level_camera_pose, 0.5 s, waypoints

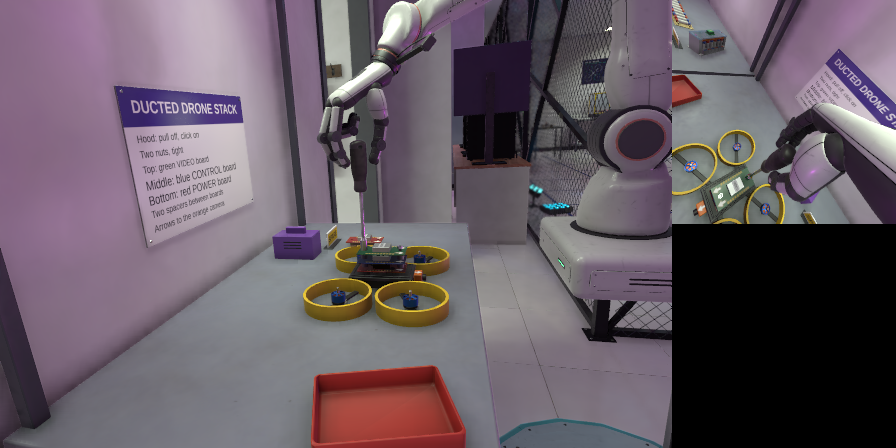R 42 71 840, 0 100 -1, -96 -1 -29, 46, tips 21 33 176, 34 100 178, 9 100 178, -14 57 92, -30 56 84. Base. Camera 1215, -2 25 97, 100 8 0
R511518460500600499404499471046t500500500i500500500m500500500r500500500l500500500 B500500500

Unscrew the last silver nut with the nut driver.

R511518460500600500401500516045m500501500r500500502
